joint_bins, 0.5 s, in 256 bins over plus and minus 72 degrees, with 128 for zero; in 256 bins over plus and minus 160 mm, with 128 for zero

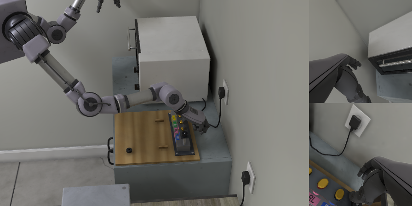R joints 21 38 69 23 -59 20, 547 -616 96, 0 0 -100, 86 -50 0, 46, tips 21 15 125, 23 75 125, 5 75 125, -11 40 66, -27 38 59. L joints 44 -13 97 -14 -103 -2, 617 193 328, 0 0 -100, -100 0 0, 96, tips 15 12 123, 26 -105 124, 5 -106 125, -16 -106 122, -40 -102 103. Torso joints 697. Base. Camera -443 -1766 1354, 45 66 -59, 82 -57 0

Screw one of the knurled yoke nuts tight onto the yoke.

119 133 136 133 129 133 105 125 128 128 128 128 128 128 128 128 128 128 128 128 128 128 128 128 128 128 128 128 255 128 128 128 128 128 128 128 128 128 128 128 128 128 128 128 128 128 128 128
